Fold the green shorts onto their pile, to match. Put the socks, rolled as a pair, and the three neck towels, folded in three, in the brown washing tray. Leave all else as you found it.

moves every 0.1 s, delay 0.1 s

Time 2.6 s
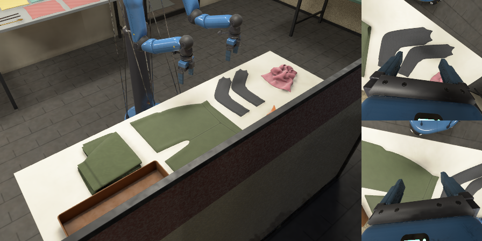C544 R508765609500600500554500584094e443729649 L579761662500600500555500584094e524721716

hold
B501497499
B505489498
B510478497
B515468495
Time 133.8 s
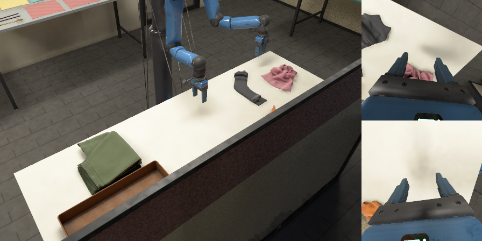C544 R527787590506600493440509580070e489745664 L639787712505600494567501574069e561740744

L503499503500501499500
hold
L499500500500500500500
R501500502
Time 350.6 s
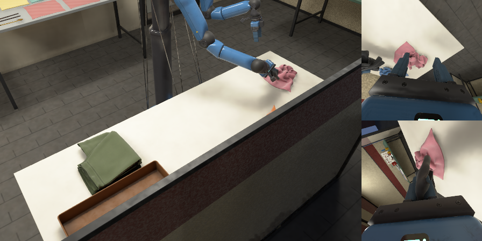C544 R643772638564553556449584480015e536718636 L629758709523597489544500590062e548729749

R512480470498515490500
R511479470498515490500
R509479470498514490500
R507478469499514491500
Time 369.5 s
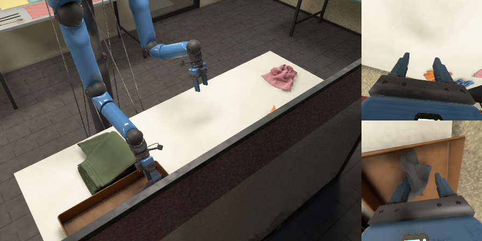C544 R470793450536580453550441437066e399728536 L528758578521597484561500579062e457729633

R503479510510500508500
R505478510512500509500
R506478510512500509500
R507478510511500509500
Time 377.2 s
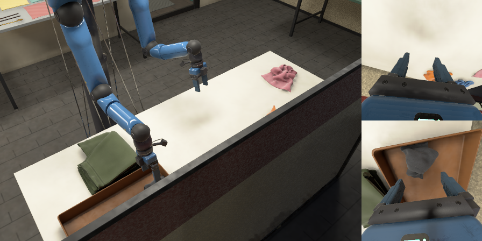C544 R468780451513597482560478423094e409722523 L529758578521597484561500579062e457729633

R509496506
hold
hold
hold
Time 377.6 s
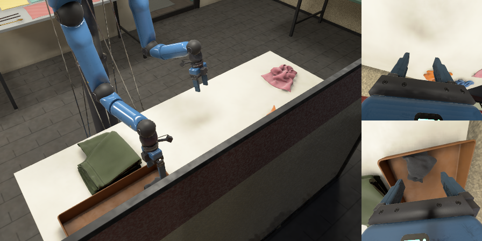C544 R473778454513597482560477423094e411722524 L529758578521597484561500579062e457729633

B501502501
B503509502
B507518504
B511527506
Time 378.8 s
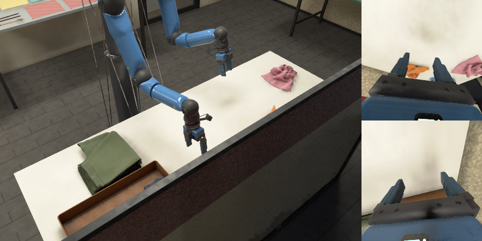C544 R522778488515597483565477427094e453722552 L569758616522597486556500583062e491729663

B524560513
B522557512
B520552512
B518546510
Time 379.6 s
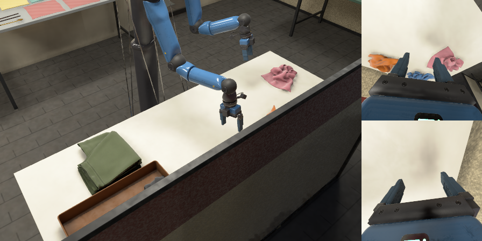C544 R566778524515597483570477432094e494722584 L605758655522597487550500586062e525729698

B503505501
B504506501
B508514503
B514524506
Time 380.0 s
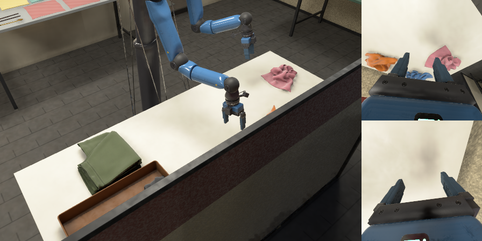C544 R569778526516597484570477432094e498722587 L607757657523597487550500587062e528729701

B519532508
B523539509
B527545511
B530550512
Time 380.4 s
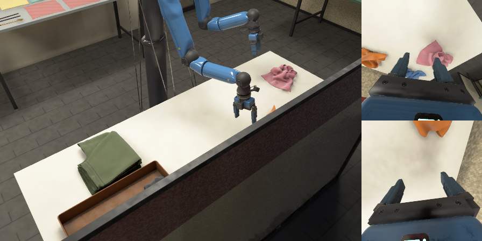C544 R588778539516597484572477434094e513722596 L622758671523597488548500588062e540729711

B531554513
B532556513
B533557514
B534557514
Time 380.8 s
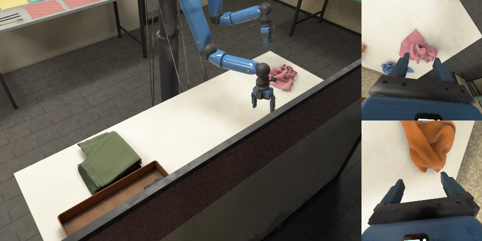C544 R615778559517597485574477437094e538722613 L644758692523597489544500590062e561729729

B533556514
B531554513
B529549512
B526543510
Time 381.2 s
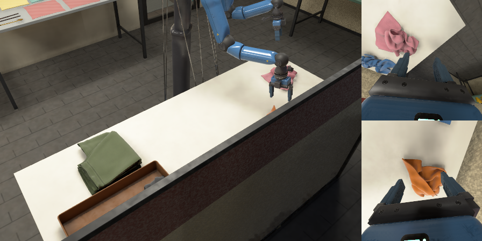C544 R643778582517597485577478440094e563722633 L667758716524597489540500592062e581729750

B521537509
B517530507
B513522505
B508513503
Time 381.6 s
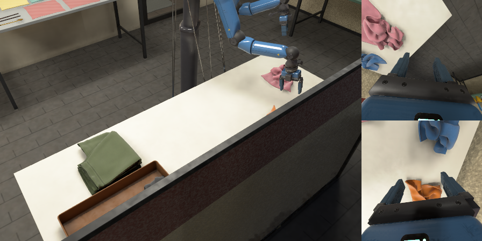C544 R660778597517597486578477442094e580722646 L680758731524597490538500592062e595729764

hold
hold
R497500498500499500500 B500500500
R498499501499494501500 L496499497500501500500
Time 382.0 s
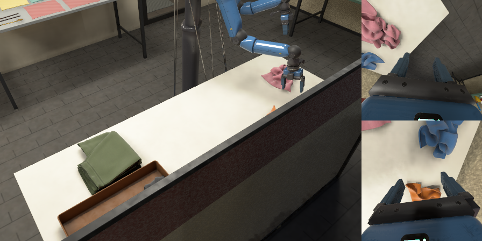C544 R662778598518597486579477442094e584722649 L682758733524597490538500593062e598729767

R500498505498488502500 L497501498500501501500
R500498507498485503500 L497502498500502502500
R499499506498484503496 L496501497
R499499504498484503500 L495500495499502501500
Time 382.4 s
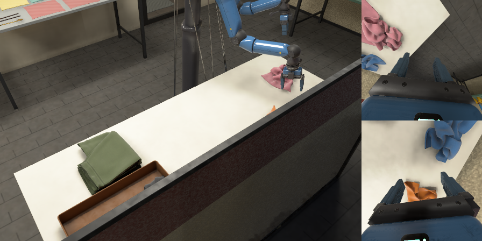C544 R661778601517598487588479458094e583722650 L680758732522597490540501592062e598729766

R498499503498485503495 L494500494500502502500
R498499503498485503500 L494500495
R498499505498485503500 L494501496500501501500
R499499506498485503500 L495501496499502501500
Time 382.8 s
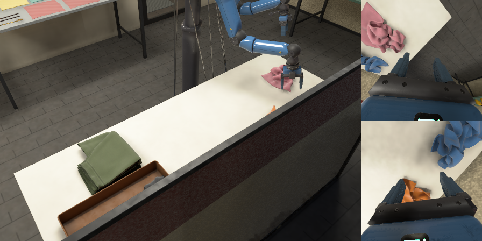C544 R661777602516598487597482481089e583722650 L678758730520597489542501591062e598729766

R499499506498485503497 L495501496499502502500
R499499505498485503500 L494502495500502502500
R499499505498485503500 L494502494
R500500504498485502500 L494501494500501501500
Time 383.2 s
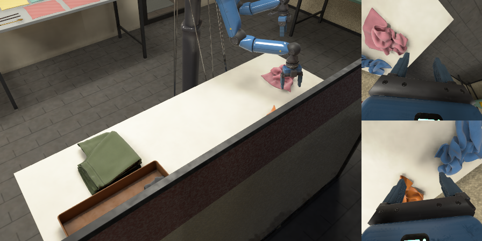C544 R660777605514598488599486504086e583723651 L675759728518598488544503590062e597729766

R500500504498485502500 L494501495500502502500
R499499505498485503500 L494502495
R500499505498485503496 L494502495500502501500
R500500505498485503500 L494502495499502501500
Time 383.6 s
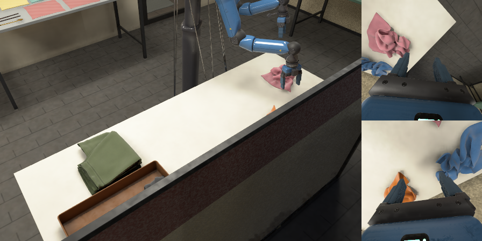C544 R660777606513598488596491528086e583723652 L673760725515598488546503589062e597729766

R500500505498485503495 L494501494499502502500
R500499505498485503500 L493501494
R500499504498485503500 L493502494500501501500
R500500504498485503500 L494502494500502501500
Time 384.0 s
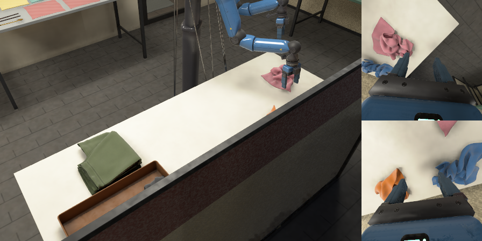C544 R660777609511599488587496549081e583723653 L670761723513598487548505587062e596729766

R501500505498484503497 L494502494500502502497
R502500505498483502500 L493502495500502501500
R502500505499483502500 L493502494501502500500
R501500505499482503500 L493502494501503500500
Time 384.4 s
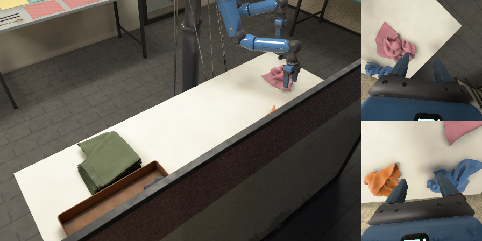C544 R661777611511599487572501569078e583723653 L667762720511599487551506586059e595729766

R501500505499482503496 L493502494501503501500
R501500505499482502500 L492503494501502501500
R502500506499482502500 L493503493501502500500
R502500506499482502500 L492503493501503500500
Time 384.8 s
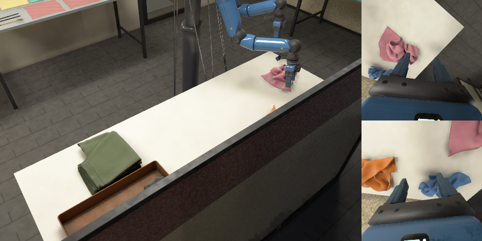C544 R662777613510599489550505586074e584723654 L664763717510599488554504584059e594729765

R502500505500482503497 L492503493501503501500
R502501505500482503500 L492504494501502501500
R502501505499482502500 L492504493501502500500
R502501506499482502500 L491504493501502500500
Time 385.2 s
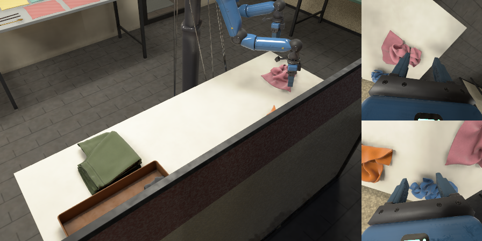C544 R663777615509599491524507597071e585722654 L661765714509599490557503582059e593729765

R502500505499483502500 L492503494501502501500
R501500503499489501500 L495502496500502501500
R500500501500496500497
R500500500500500500500
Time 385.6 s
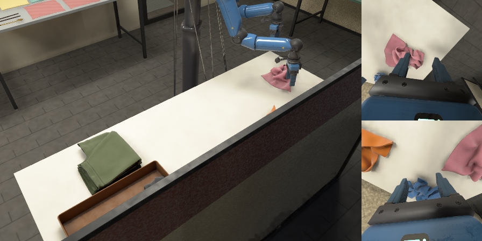C544 R663778617509599491503508600071e585722654 L658766712508599490559503580059e593729765

hold
hold
hold
hold
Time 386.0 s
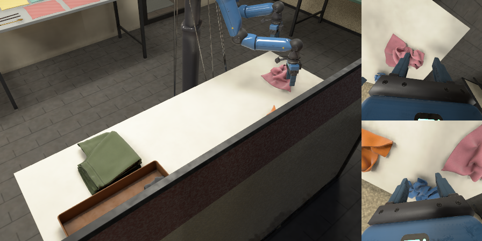C544 R663778617509599491504508600068e585722654 L658766712508599490559503580059e593730765

hold
R501500503500492501500 L496502497501501500497
R502501505499484502497 L493504494501502500500
R502501506499482503500 L492504493501502500500
R502501506499482503500 L492504493501502500500
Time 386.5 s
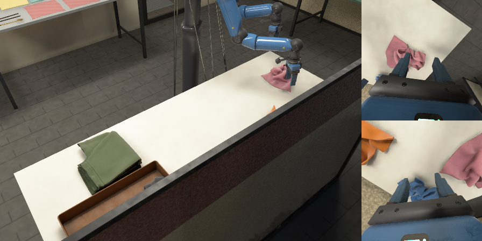C544 R664778618508599492488509599065e586722655 L656767710508599491561502579056e592730765

R503501506499482502500 L492505492501503501500
R502501506499482502497 L492505492501503501500
R502501506500481502500 L493505492501502500500
R502501506500481503500 L494505492501502500500
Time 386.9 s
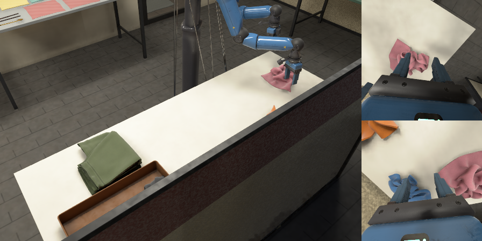C544 R665779621507600492461509592062e587722655 L653769707507600493564501577056e592730764

R502501506499482503500 L494505491500503501500
R502501506499482502497 L494505491500503501500
R502502507500482501500 L494504492501502500500
R502502507500482501500 L494504492501502500497
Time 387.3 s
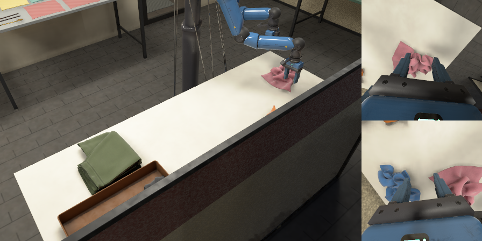C544 R666779623505600493437508577059e588721656 L650772703506600493567501574056e592729763

R502502507500482501500 L495505492501502501500
R503502507500482501500 L495506492501502501500
R503502507500482501500 L495506491
R503502507500482501497 L495506491500502500500
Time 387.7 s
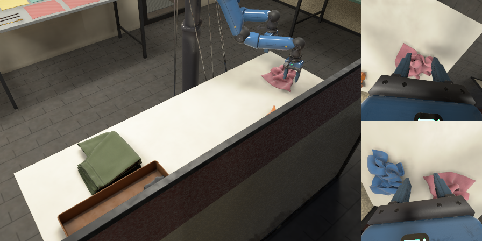C544 R667780627505600495418507556059e589721656 L648774700505600495569500572053e593729762

R503503507500482501500 L495506492501503501500
R502503507500481501500 L494506492
R502503507500481501500 L494506492501502500500
R503503507500482501496 L495506492501502500500
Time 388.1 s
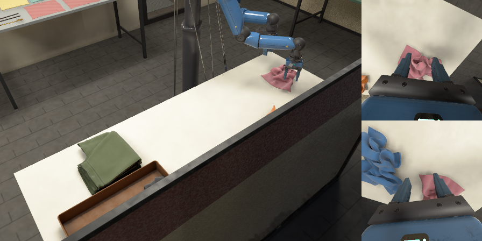C544 R668782630504600496405505530056e590721657 L645777696504600496571500570053e593729760

R503504507500482501500 L495506491500502501500
R502504508500482501500 L495507492500502501500
R502504508501482501500 L495507492501502501500
R502504507501482501500 L495507492501502501500
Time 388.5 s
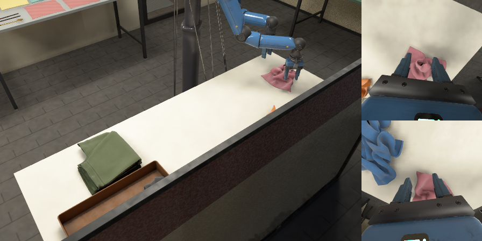C544 R670784633504600497400504503054e591720658 L643780692503600497573500568053e594728758

R502505507500481501500 L495507491501502500500
R503505508500481501497 L495507491500502500500
R503504508500482501500 L495508492500502501500
R503504508500482501500 L495508492501502501497
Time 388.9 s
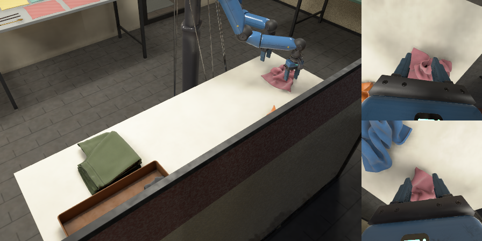C544 R671786636502600499403502475054e592720658 L641783688502600498575500566053e595728755

R503505508500482501500 L495508491501502500500
R502505508500482501500 L495507491501502500500
R502505508500482501500 L495508492501502501500
R502505507500483501500 L496508492500502501500
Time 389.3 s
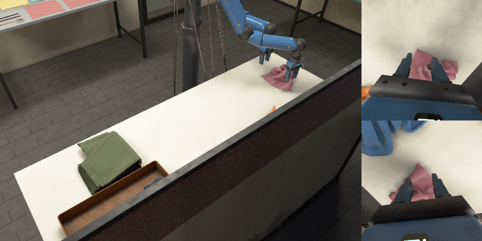C544 R672788640501600499414500449051e594719659 L639787684501600500577499563050e596727752

R502503505500489501500 L497504495
hold
R500499500
hold
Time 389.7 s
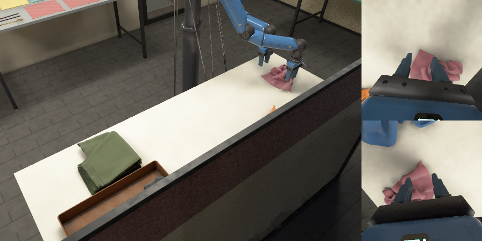C544 R673789641500600499422499438051e596718659 L638789683500600500578500562050e596727751

hold
L500500500
hold
L501500499
hold
L500500500
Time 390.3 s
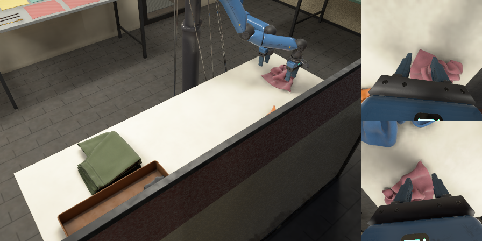C544 R672789641500600499422499438051e596718659 L638789682500600500578500562050e596727751

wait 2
R498505499500500500497 L502505497
R496511498501500499500 L505512493501500500497
R495517497 L507517491
R496521497 L508520489500501499500
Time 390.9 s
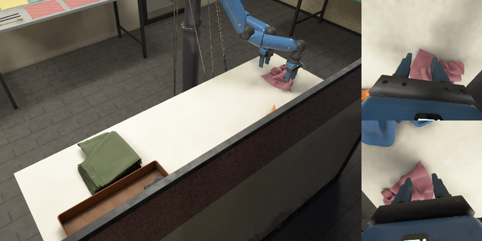C544 R672792641500600500421500438051e595718659 L639792681500600501578499562050e597726749

R497523498501500499497 L507523491
R497524499 L505524494500500499500
R498524500 L502524497
R499523500 L500524499
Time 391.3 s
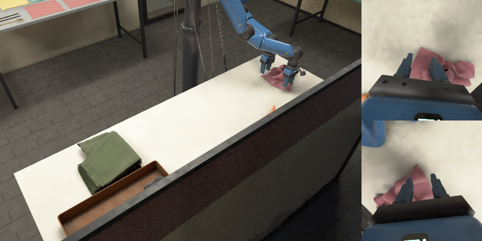C544 R670802640501600501421502438046e596718658 L642802677501600501579498562047e601723743

R500519500 L500520500
R500515500 L500515501
R499510500 L500508500
hold
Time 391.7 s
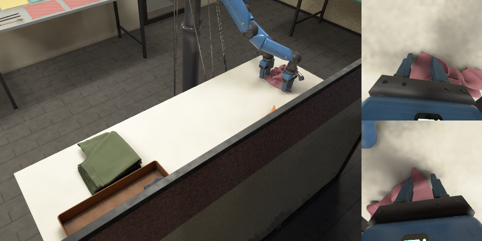C544 R670810640501600501421502438046e601714657 L642811677501600501579498562047e603722740

hold
hold
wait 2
R499502500500500500496 L501501501500500500495
R500502501500500500491 L502502501500500500490
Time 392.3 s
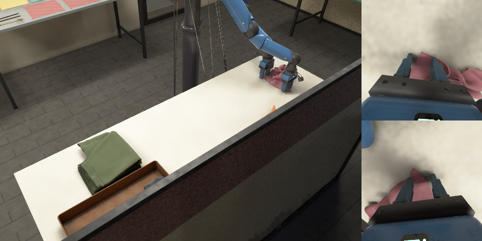C544 R670811640502600501422502438046e601714657 L642811677502600501579498562047e603722739

R501502502 L502502501
R501502502500500501493 L502501502500500501488
R502502502 L502501502
R501502502500500501496 L502502502500500500496
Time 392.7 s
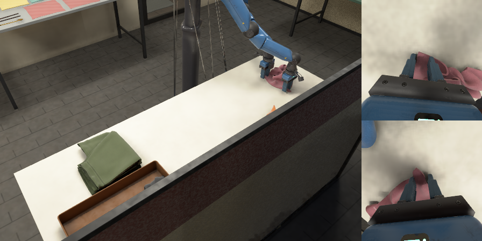C544 R671811640503600502422503438032e601714657 L643811678502600501579498562032e603722739

R501502502 L502502502
R501502502500500500496 L502501502501500500495
R502502502 L502501503
R502502502500500500495 L502502502500500500496
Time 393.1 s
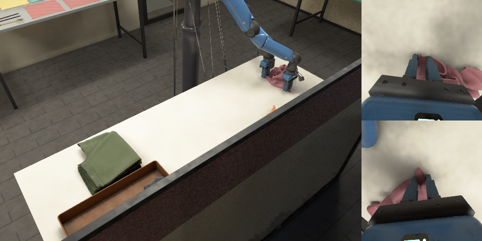C544 R672811641503600502422503438024e602713657 L644811678503600502579497562023e604721739

R502502503 L502502502
R501502502501500501496 L502501503501500500496
R501503502501500500500 L502502503
R501502502501500500492 L502502502501500500492
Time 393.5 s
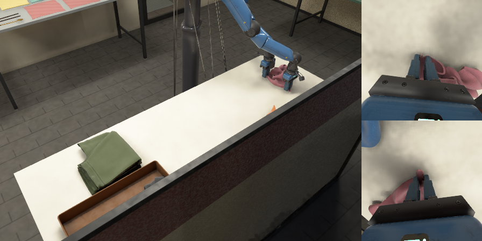C544 R673811642503600502421504438015e604712657 L645811679503600502578496562016e604722740

R502502503501500500492 L503501503501500499492
L502502503
R501502502
R500502502500500500500
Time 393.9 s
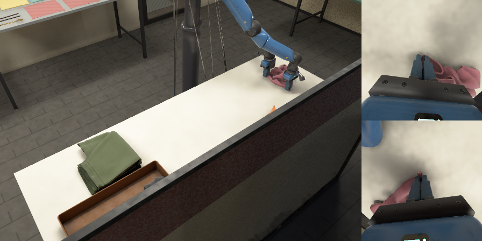C544 R673811642504600503421505438007e604712657 L646811679504600503578495562008e604722740

hold
hold
R498494499 L498493500
R497485498 L496484499500501500500
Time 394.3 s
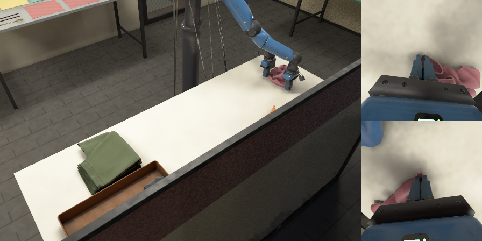C544 R673811642504600503421505438007e604712657 L646811680504600503578495562008e604722740

R496479497500501500500 L494478497500502500500
R495475496500502500500 L493476497
R494472496 L495473498500502500500
R494470496501502500500 L497470499501502500500
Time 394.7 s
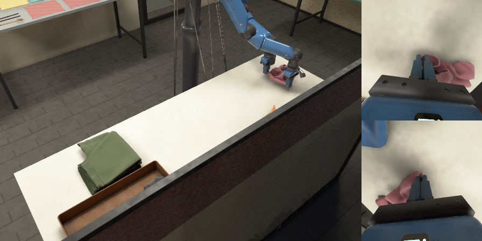C544 R672803641504600503421505440006e596717658 L644802679504600503579495561008e601723743

R494469497502505498500 L500468500502505498500
R495466497503508495500 L504467502503508495500
R495463497503509494500 L507465504503509493500
R494461497503510493500 L508462505504510493500
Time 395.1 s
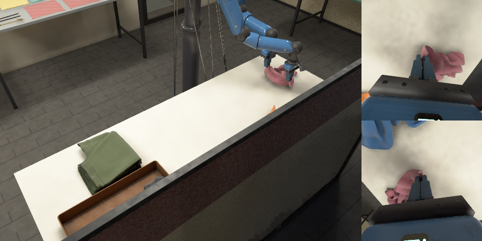C544 R670789640509600505417510446006e588722659 L644788679508600505584490554008e599725745

R494459497504511493500 L511459507504511493500
R495458498505511493500 L514458507504511493500
R497456498504512492500 L516457508505512492500
R498455498504512492500 L518456507505512491500
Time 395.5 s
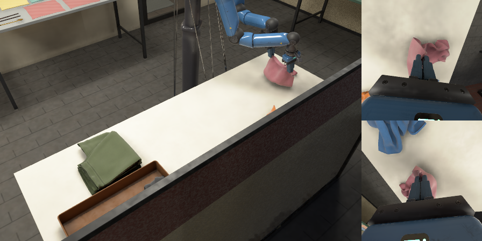C544 R667771638520598508411522460006e581725659 L648771681520598507589479539008e598725746

R501455500504511490500 L518455507504511489500
R504454500503511487500 L520454507503511487500
R505453502503511485500 L522454507502510485500
R507452503502510484500 L524453506502510484500
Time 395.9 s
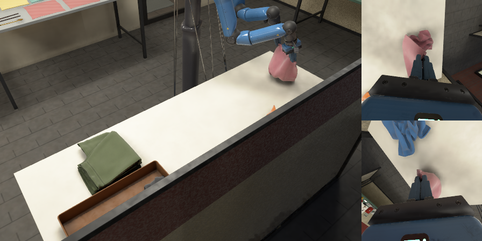C544 R668751638537593508410538477006e576726660 L657751684537593508590462522007e598725745

R509452504502510484500 L526453506502510484500
R510452504502511484500 L528453505502510483500
R511452503502511484500 L529452504502510483500
R511452503502510484500 L529452503502510484500
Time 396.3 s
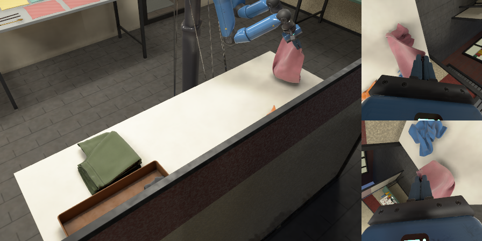C544 R671730639559581503420559493006e574727661 L668730687559581502581441507007e599724744

R510452503501509484500 L528452502502510484500
R510453503500509485500 L526453502501510485500
R510454502499509487500 L525453501499509486500
R511454502498508487500 L525454500498508487500
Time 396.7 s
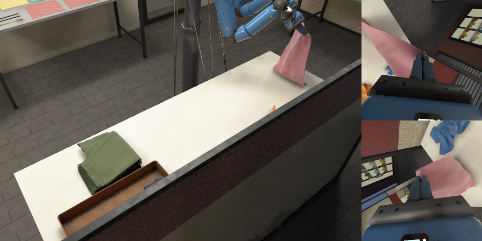C544 R676709640576565494435576504005e576726662 L680709688575565493565424494007e603723742

R511455502498508487500 L525455500498507487500
R511456502498508488500 L524456499497507488500
R511457501498507489500 L522457498497507488500
R510458500498507489500 L520458498498507489500
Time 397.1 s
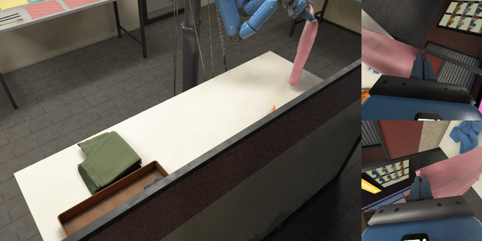C544 R681689641585549482452587509005e584724662 L691689688585550482549413491007e609720739

R509459501498506490500 L517459499498506490500
R509461501498504491500 L515461500498505490500
R508463501497503492500 L514463500498504491500
R507465501497503492500 L512464499497503493500
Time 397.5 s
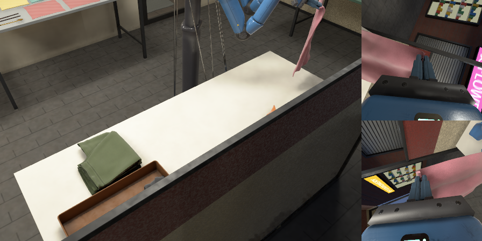C544 R685671641590535473466593510005e593720663 L699671687589535473534406489007e616716737

R507467501498503493500 L511467499497502494500
R507469500498502494500 L509469499498502494500
R506470501498502494500 L508471500498502494500
R505473501498502495500 L507473500498501494500
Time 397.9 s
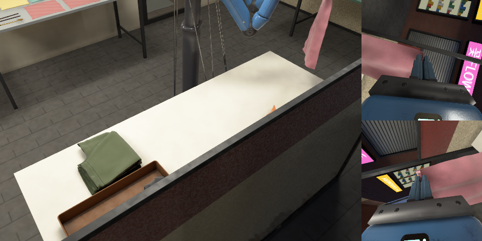C544 R688657642592525468476597508005e602715664 L704656687591526468524403492007e623711733

R504475500498501495500 L506476500498501495500
R503479500499501496500 L504479500499502496500
R502488500 L502487500
R500496500500500499500 L501496500500500499500
